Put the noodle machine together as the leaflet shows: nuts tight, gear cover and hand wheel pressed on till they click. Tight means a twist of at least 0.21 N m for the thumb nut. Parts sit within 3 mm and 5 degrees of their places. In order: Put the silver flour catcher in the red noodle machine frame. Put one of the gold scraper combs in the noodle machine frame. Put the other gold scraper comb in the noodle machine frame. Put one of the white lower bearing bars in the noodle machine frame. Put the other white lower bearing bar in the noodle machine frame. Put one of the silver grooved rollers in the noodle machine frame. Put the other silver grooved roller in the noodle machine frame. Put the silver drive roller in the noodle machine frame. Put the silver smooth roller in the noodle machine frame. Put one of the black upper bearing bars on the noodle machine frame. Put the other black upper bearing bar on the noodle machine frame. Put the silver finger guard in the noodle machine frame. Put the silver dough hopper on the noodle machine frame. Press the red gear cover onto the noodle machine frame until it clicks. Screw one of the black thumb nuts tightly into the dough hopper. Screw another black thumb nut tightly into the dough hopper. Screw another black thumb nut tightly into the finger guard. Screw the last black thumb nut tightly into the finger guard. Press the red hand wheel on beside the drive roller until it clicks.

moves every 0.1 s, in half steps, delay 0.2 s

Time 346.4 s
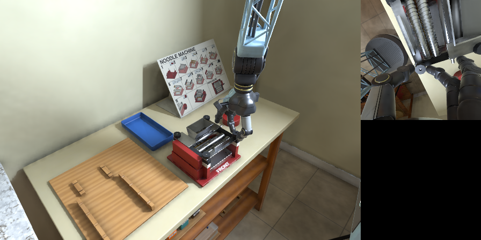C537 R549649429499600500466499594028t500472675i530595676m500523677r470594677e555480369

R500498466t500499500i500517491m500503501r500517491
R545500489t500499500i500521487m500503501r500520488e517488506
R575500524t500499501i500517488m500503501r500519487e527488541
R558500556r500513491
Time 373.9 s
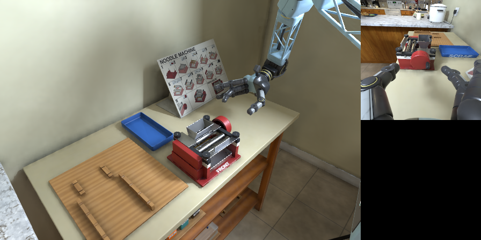C537 R559645470432534436432502573106t500434676i530624657m500563678r470625657e594525450

hold
hold
hold
hold
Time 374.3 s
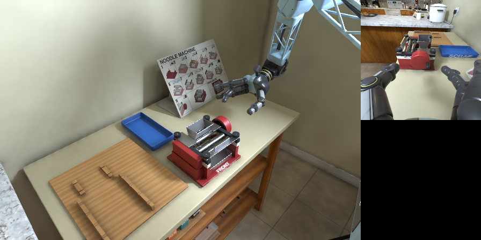C537 R559645470432534436432502573106t500434676i530624657m500563678r470625657e594525450

done
